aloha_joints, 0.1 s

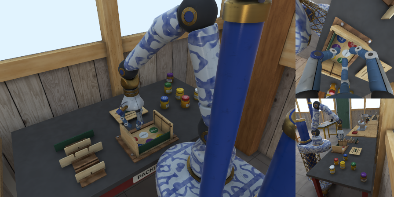R joints -18 10 2 125 1 48 19, 373 119 126, -5 0 -100, 100 1 -5, 27, tips 0 -22 146, 19 11 146, -19 11 146. Torso joints 543. Base. Camera -234 419 660, 73 -44 -52, -54 -84 -5
[-0.315, 0.168, 0.038, 2.186, 0.017, 0.836, 0.335, 0.19, 0.000, -0.022, 0.146, 0.019, 0.011, 0.146, -0.019, 0.011, 0.146, 0.543, 0.000, 0.000, 0.000]

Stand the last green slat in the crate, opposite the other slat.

[-0.367, 0.277, 0.062, 2.032, 0.006, 0.866, 0.418, 0.19, 0.000, -0.022, 0.146, 0.019, 0.011, 0.147, -0.019, 0.011, 0.146, 0.543, 0.000, 0.000, 0.000]
